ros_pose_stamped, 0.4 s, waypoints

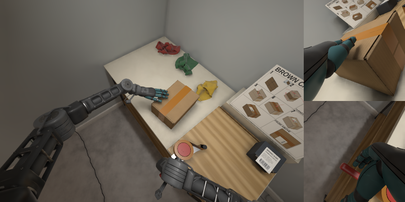R 191 -72 917, -38 -41 -83, 57 61 -55, 78, tips 15 0 125, 21 90 125, 4 95 125, -13 95 122. L 604 64 887, 8 -31 -95, -21 92 -32, 25, tips 56 -104 75, 27 -140 100, 2 -147 108, -18 -144 99. Base. Head 10 62. Camera 224 11 1597, 46 8 -88, 17 -98 0
right_pose: {position: {x: 0.1911, y: -0.0718, z: 0.9167}, orientation: {x: -0.350, y: -0.891, z: 0.269, w: 0.105}}
right_gripper: {position: 0.0775}
right_thumb: {thumb_x: 0.0153, thumb_y: -0.0001, thumb_z: 0.1245}
right_index: {index_x: 0.0210, index_y: 0.0900, index_z: 0.1254}
right_middle: {middle_x: 0.0041, middle_y: 0.0949, middle_z: 0.1250}
right_ring: {ring_x: -0.0125, ring_y: 0.0951, ring_z: 0.1218}
left_pose: {position: {x: 0.6042, y: 0.0643, z: 0.8869}, orientation: {x: -0.112, y: 0.980, z: -0.161, w: 0.022}}
left_gripper: {position: 0.0247}
left_thumb: {thumb_x: 0.0557, thumb_y: -0.1038, thumb_z: 0.0746}
left_index: {index_x: 0.0265, index_y: -0.1399, index_z: 0.1005}
left_middle: {middle_x: 0.0015, middle_y: -0.1472, middle_z: 0.1082}
left_ring: {ring_x: -0.0177, ring_y: -0.1436, ring_z: 0.0994}
base: {forward: 0.0000, left: 0.0000, turn_left: 0.000}
head: {pan: 0.174, tilt: 1.082}

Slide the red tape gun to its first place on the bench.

right_pose: {position: {x: 0.2276, y: -0.0943, z: 0.8974}, orientation: {x: -0.371, y: -0.923, z: 0.095, w: 0.038}}
right_gripper: {position: 0.0568}
right_thumb: {thumb_x: 0.0153, thumb_y: 0.0109, thumb_z: 0.1245}
right_index: {index_x: 0.0210, index_y: 0.0814, index_z: 0.1254}
right_middle: {middle_x: 0.0041, middle_y: 0.0822, middle_z: 0.1255}
right_ring: {ring_x: -0.0125, ring_y: 0.0840, ring_z: 0.1218}
left_pose: {position: {x: 0.6219, y: 0.1209, z: 0.9327}, orientation: {x: -0.117, y: 0.984, z: -0.137, w: 0.015}}
left_gripper: {position: 0.0190}
left_thumb: {thumb_x: 0.0550, thumb_y: -0.1037, thumb_z: 0.0745}
left_index: {index_x: 0.0266, index_y: -0.1430, index_z: 0.0976}
left_middle: {middle_x: 0.0005, middle_y: -0.1382, middle_z: 0.1154}
left_ring: {ring_x: -0.0177, ring_y: -0.1456, ring_z: 0.0975}
base: {forward: -0.0001, left: -0.0001, turn_left: 0.001}
